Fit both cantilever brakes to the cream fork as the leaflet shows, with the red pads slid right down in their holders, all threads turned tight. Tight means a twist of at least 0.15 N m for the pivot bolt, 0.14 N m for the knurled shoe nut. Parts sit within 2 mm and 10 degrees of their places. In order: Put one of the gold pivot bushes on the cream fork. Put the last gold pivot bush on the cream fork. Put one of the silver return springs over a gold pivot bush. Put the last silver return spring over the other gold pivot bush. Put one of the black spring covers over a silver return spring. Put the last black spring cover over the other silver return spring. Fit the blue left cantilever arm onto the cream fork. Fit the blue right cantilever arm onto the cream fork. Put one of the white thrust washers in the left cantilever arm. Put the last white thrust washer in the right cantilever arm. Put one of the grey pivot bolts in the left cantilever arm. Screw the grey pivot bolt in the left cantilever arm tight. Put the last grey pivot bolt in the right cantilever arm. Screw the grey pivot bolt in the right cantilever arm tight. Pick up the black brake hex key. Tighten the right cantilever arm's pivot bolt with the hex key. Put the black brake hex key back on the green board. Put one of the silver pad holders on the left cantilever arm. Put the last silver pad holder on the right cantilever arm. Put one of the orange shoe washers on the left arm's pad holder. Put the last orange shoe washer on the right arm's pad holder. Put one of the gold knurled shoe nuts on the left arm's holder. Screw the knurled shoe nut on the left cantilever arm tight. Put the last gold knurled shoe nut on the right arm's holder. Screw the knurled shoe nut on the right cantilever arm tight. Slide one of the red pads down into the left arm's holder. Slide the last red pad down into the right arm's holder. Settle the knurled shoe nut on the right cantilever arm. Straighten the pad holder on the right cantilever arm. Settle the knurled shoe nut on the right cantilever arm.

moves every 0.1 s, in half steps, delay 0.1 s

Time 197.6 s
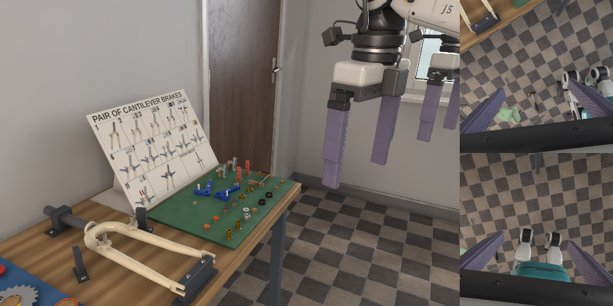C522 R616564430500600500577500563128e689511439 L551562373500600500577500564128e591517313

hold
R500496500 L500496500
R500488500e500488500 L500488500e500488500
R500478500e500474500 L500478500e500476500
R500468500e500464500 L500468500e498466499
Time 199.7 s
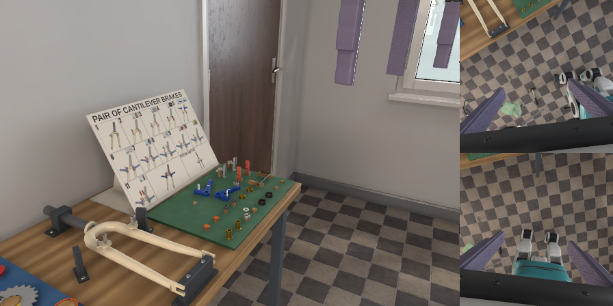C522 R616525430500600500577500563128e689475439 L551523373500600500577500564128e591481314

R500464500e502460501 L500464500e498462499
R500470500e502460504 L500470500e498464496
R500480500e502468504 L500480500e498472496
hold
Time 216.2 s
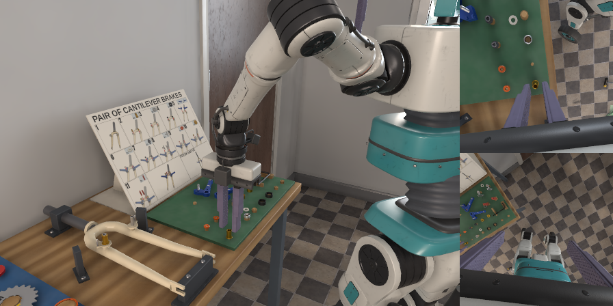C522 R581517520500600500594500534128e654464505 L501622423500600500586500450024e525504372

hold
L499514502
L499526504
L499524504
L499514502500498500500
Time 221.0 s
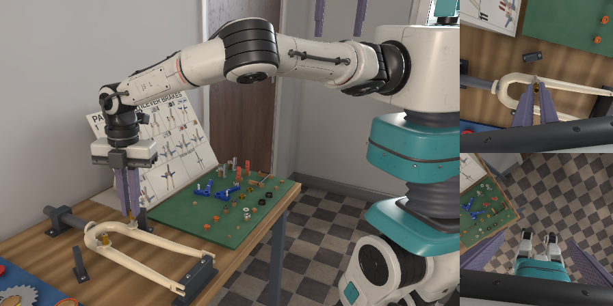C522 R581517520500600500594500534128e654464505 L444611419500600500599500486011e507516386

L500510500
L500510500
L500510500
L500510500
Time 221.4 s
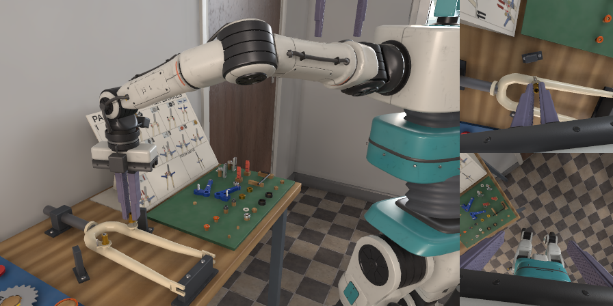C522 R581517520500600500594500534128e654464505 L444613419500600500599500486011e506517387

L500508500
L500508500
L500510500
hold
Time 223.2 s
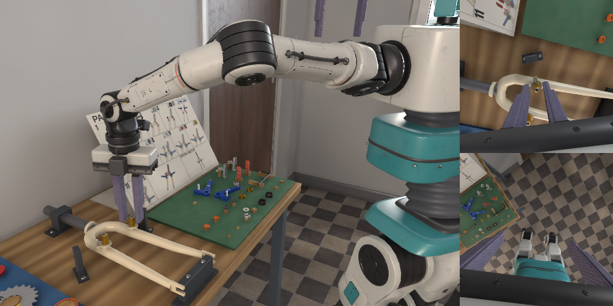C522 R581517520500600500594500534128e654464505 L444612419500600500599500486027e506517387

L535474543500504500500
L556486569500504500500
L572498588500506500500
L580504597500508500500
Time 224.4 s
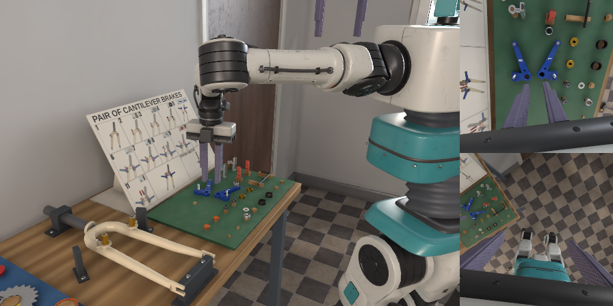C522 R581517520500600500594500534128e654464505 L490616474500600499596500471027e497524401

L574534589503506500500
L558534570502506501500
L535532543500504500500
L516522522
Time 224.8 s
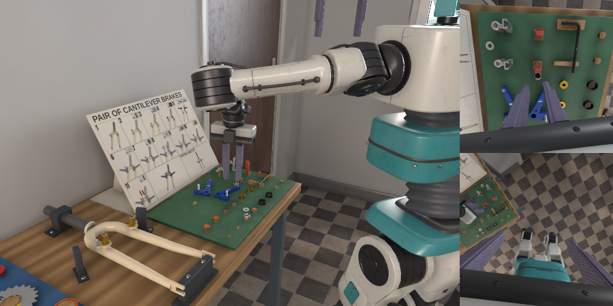C522 R581517520500600500594500534128e654464505 L504623492499600499594500466027e492537419

L507510508
hold
hold
hold
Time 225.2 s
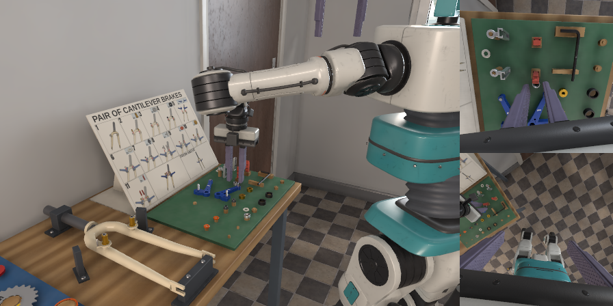C522 R581517520500600500594500534128e654464505 L506625493500600500594500466027e492540422

hold
Le498492499
L500502500
L499504502
L502506501
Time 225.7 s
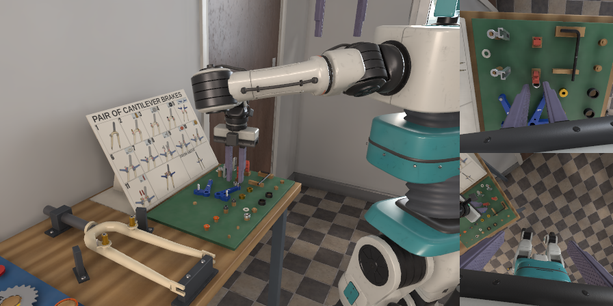C522 R581517520500600500594500534128e654464505 L506625493500600500594500466027e492539422

L502506501
L502508501
L500510500
L500510500
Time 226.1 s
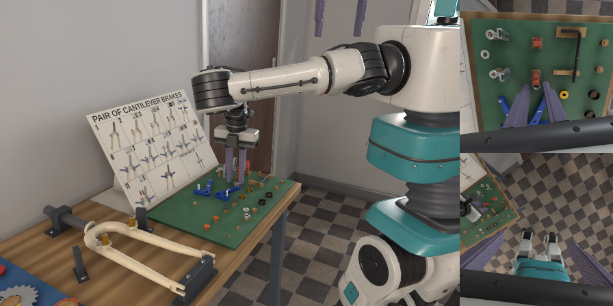C522 R581517520500600500594500534128e654464505 L506627494500600500594500466027e492540423

L500510500
hold
L501504498
L500504500
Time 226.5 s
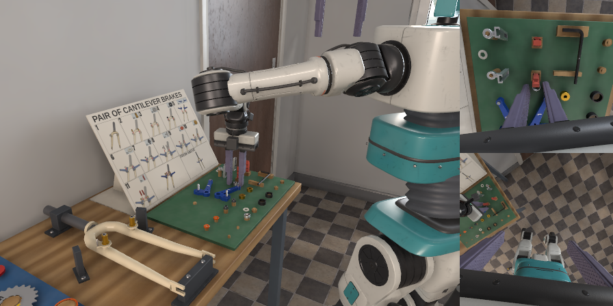C522 R581517520500600500594500534128e654464505 L506629494500600500594500466027e492540423

L500504500
L500504500
L500506500
L500500500
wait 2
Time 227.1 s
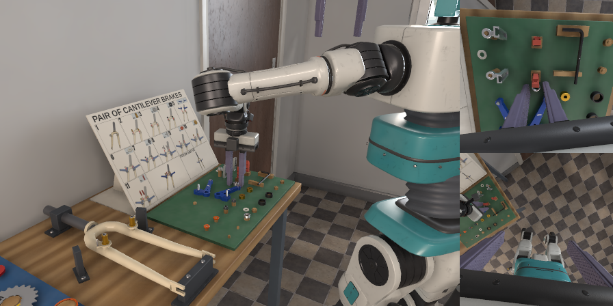C522 R581517520500600500594500534128e654464505 L506629494500600500594500466027e492540423

hold
hold
hold
L500500500500500500473
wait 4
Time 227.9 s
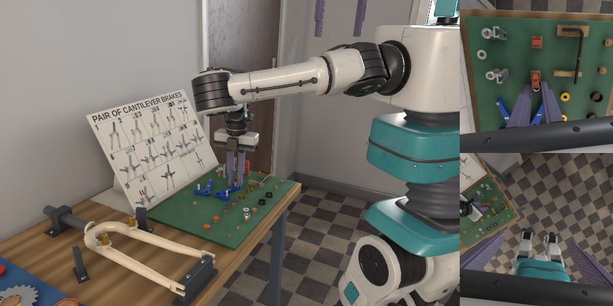C522 R581517520500600500594500534128e654464505 L506629494500600500594500466016e492540423

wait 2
L500490500
L500474500
L500452500
L500434500
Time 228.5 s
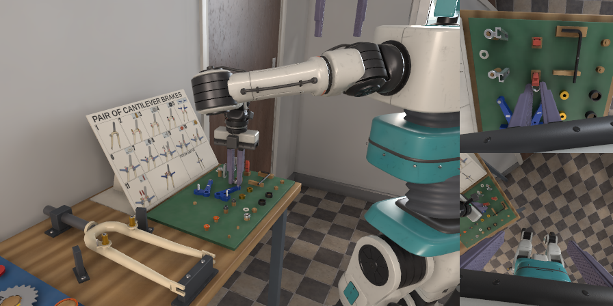C522 R581517520500600500594500534128e654464505 L506625494500600500594500466016e492539422

L495436494500502500500
L485452479500506500500
L466466455500508500500
L445472430498510499500
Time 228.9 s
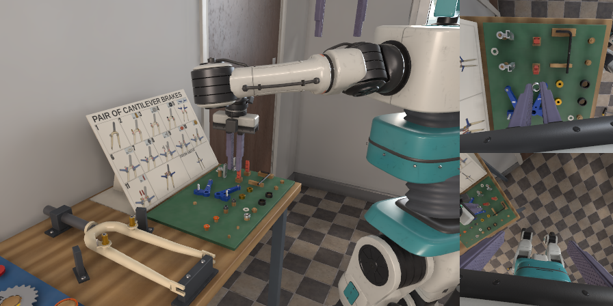C522 R581517520500600500594500534128e654464505 L503613490499600500593501463016e493533415

L433478413500512497500
L428482405500514500500
L425486403499516502500
L425488403499518502500e539460434
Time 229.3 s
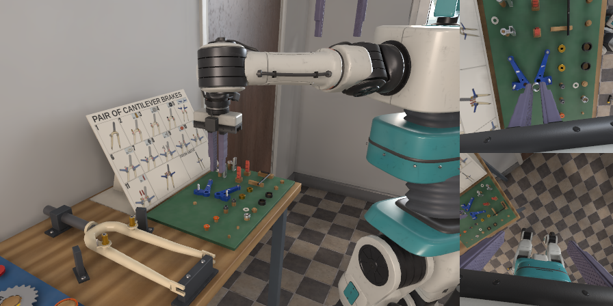C522 R581517520500600500594500534128e654464505 L488608471500600500589500454016e500521397

L425490403500518500500
L425492403500518500500
L425494403497520500500
L425494403499520502500
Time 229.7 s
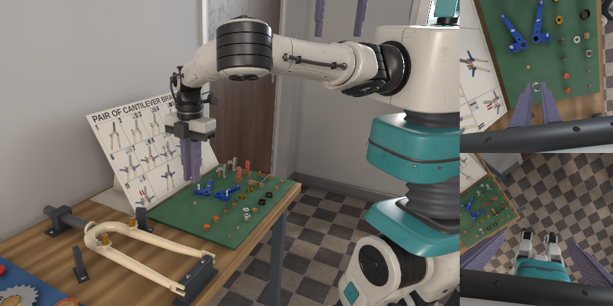C522 R581517520500600500594500534128e654465505 L474606452500600500583500444016e506515388

L424496401500520500500
L424498401500520500500
L425502403499518502500
L425504403499516502500
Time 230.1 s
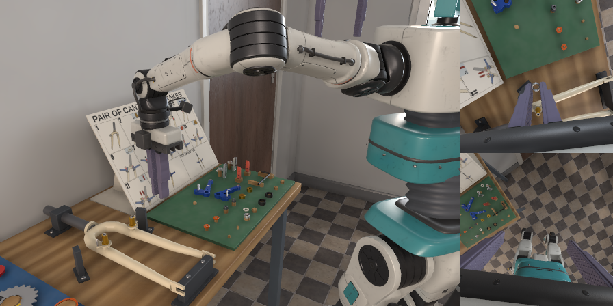C522 R581517520500600500594500534128e654465505 L457605430501600501574500432016e510513383

L427506407499516502500
L431512412499516502500
L445516430499512502500
L464520454499508502500
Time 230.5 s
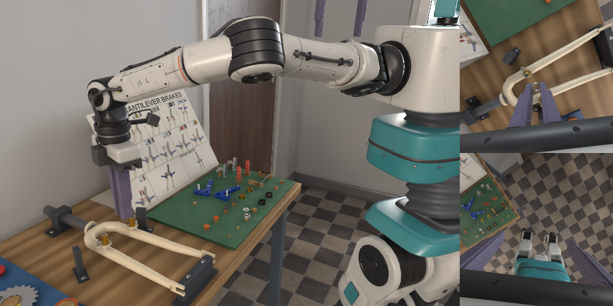C522 R581517520500600500594500534128e654465505 L439607407501600501564500423016e507518386

L481516479499506502500
L493506492
L498500499499500502500
hold
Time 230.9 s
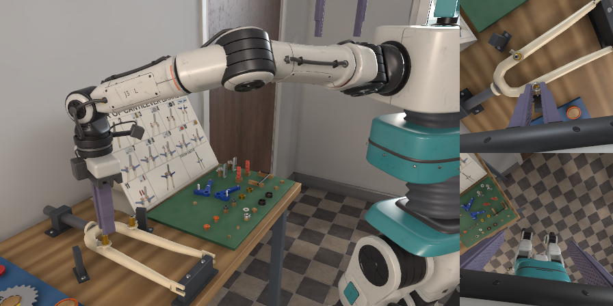C522 R581517520500600500594500534128e654465505 L436610402500600500562500421016e506520387

hold
L498502499
L495504496
L494504495
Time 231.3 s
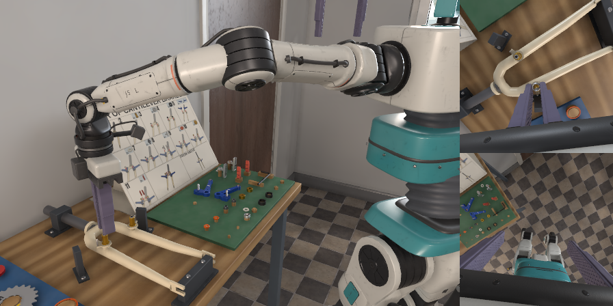C522 R581517520500600500594500534128e654465505 L435610402500600500562500421016e505520387

L494504495
L492506497
L492506497
L495504496
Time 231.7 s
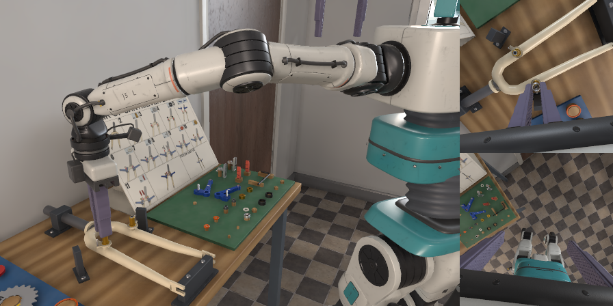C522 R581517520500600500594500534128e654465505 L434611401500600500562500421016e504521389

L498504499
L500504500
L500504500
L500506500
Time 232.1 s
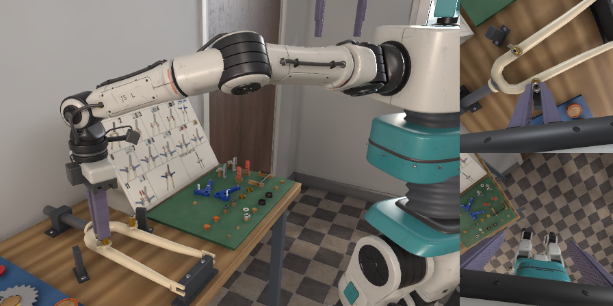C522 R581517520500600500594500534128e654465505 L433612401500600500562500421016e504521389

L500506500
L500506500
L500508500
L500510500
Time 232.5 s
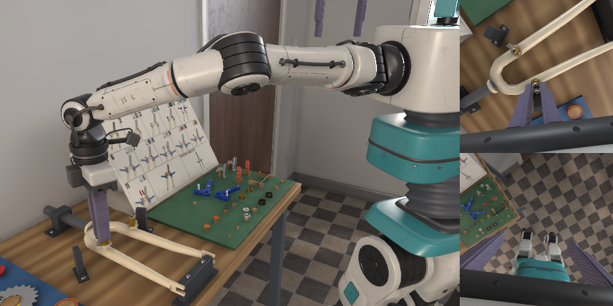C522 R581517520500600500594500534128e654465505 L433613401500600500562500421016e504522389

L500510500
L500508500
L500508500
L500510500
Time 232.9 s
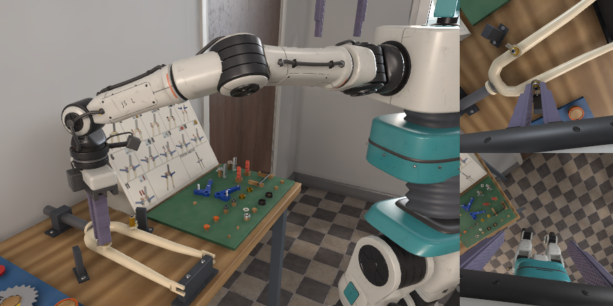C522 R581517520500600500594500534128e654465505 L433615401500600500562500421016e503522390

L500510500
L500508500
hold
hold
